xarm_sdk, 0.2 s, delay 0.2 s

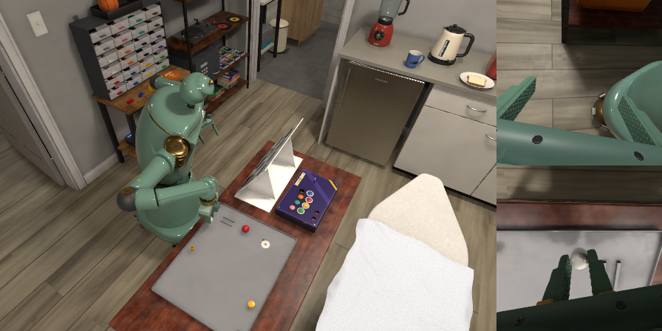R 348 -441 777, 0 -1 -100, 21 98 -1, 23. L 209 352 558, 49 -42 -77, -65 -76 0, 110. Base. Camera 547 -1248 1930, -3 71 -71, 100 8 3
right.set_servo_cartesian([347.9, -441.1, 777.2, -179.7, 0.0, 167.7])
right.set_gripper_position(175)
left.set_servo_cartesian([209.2, 352.4, 558.1, -179.7, -39.8, -40.9])
left.set_gripper_position(850)
base.move(0.0, 0.0, 0.0)

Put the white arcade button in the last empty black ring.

right.set_servo_cartesian([348.5, -441.1, 791.2, -179.8, -0.2, 167.7])
right.set_gripper_position(0)
left.set_servo_cartesian([209.4, 352.4, 558.0, -179.8, -39.8, -40.9])
